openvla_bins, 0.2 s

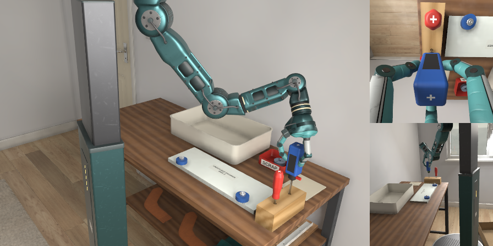R 370 117 1115, -1 91 40, -21 -40 89, 39, tips 0 -30 151, 26 15 152, -21 12 152. Base. Camera 1548, 1 -91 -41

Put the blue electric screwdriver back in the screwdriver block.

128 140 134 128 128 129 41 128 128 128 128 128 128 128 128 128 128 128 128
